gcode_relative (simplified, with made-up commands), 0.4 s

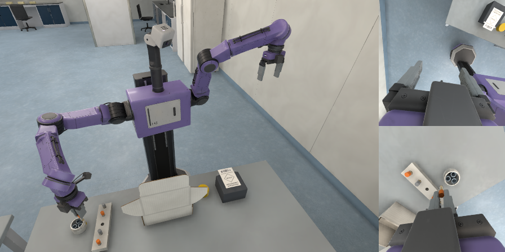R 476 -473 119, 0 0 -100, -62 -79 0, 13. L 333 499 473, 0 0 -100, 0 -100 0, 94. Base. Camera 1037 -238 867, -73 32 -60, 40 92 0

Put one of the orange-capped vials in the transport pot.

T1 G91 G1 X-8.7 Y-29.1 Z-11.9 A0.1 B-0.2 C0.0 S9.2
